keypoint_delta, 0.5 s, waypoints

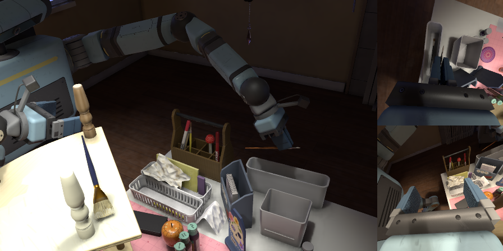R -331 423 711, 59 32 74, 76 8 -64, 94. L 229 593 781, 47 85 -25, -47 0 -88, 5. Camera 807, -4 55 83, 100 7 0

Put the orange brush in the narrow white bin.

R500500500 L540592503511495502507495495
